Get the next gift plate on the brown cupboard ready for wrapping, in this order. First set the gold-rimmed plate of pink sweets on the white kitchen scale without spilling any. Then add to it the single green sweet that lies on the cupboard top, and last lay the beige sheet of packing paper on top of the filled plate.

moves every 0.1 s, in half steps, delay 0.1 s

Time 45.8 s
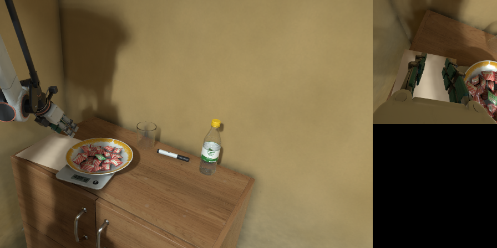C528 R399649494522579557593500464050e393511395

R496528501
R499510499
hold
hold
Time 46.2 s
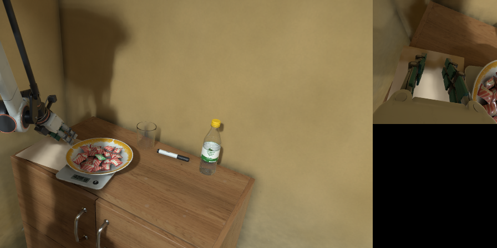C528 R398657495522579557593500464050e392517398

hold
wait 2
R503498500
hold
hold
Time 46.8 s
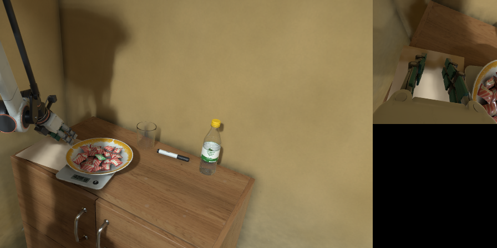C528 R398657495522579557593500464050e392517398

R500496497
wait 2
R500502497
R499504496
R499506496
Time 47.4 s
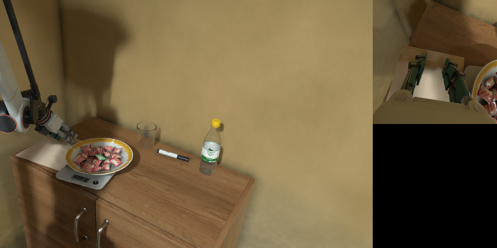C528 R398657495522579557593500464050e392518398

R500506497
R501506499
R501506499
R500506497
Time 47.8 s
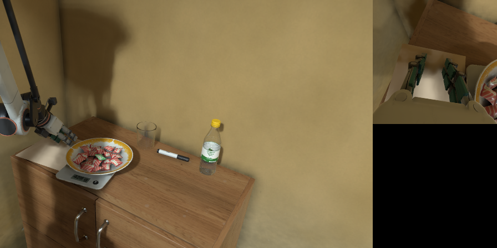C528 R398659495522579557593500464050e392519399

R500498500
hold
R501498499
hold
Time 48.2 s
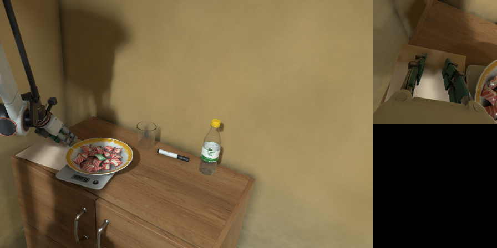C528 R398659495522579557593500464050e392519399

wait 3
R499500499
hold
hold
R501500499
hold
R501500499500500500490
R501500499500500500490
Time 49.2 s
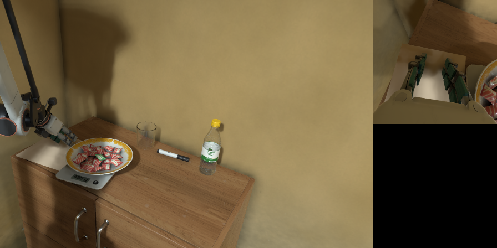C528 R398659495522579557593500464050e392519399

R500500500500500500490
R500502500500500500490
R500502500500500500490
R501502499500500500490
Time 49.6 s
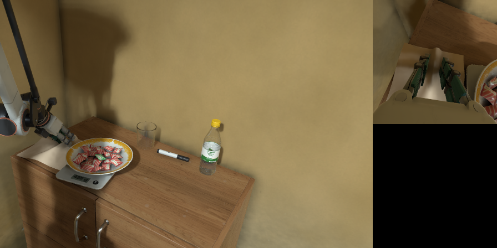C528 R398659495522579557593500464030e392519399

R501502499500500500490
R500502500500500500490
hold
R501500499
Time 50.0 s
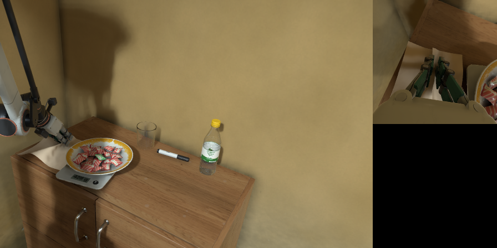C528 R398659495522579557593500465013e392519399

R501500499
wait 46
R501488499
R501478499
R501482499
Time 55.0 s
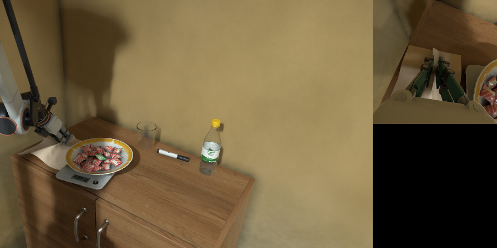C528 R398658495522579557593500464013e392518399

R500490497
hold
hold
R500498500501500501493
R500498500501500501493
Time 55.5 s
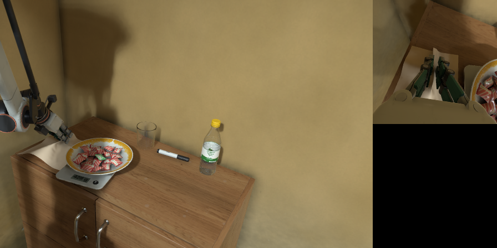C528 R398656495522579557593500464013e392516398

R501498499500500500494
R500498497500500500495
hold
hold
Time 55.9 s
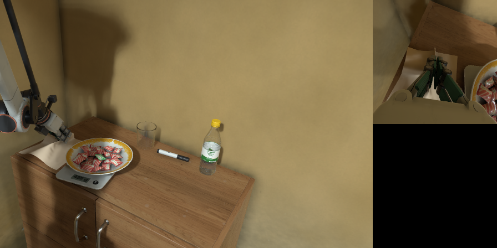C528 R398657495522579557593500464004e392517398

hold
hold
hold
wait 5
R497476500
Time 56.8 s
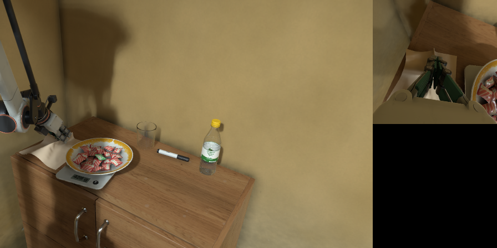C528 R398657495522579557593500464001e392517398

R493452501
R492434500
R494424500
R501418499
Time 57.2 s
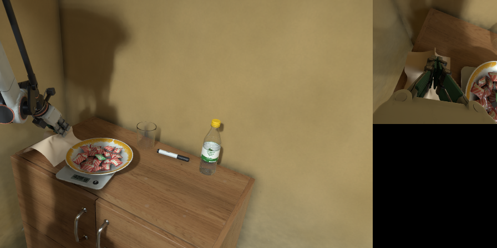C528 R397648495522579557593500464001e392510394

R506418497
R509430497
R509448497
R506472497
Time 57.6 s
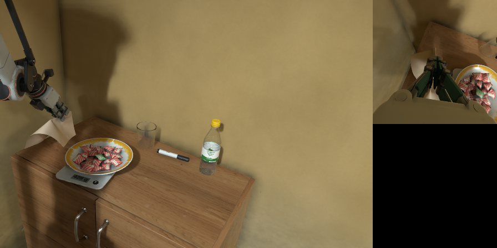C528 R397631495521579557593500464001e393498385

hold
R501496499
hold
hold
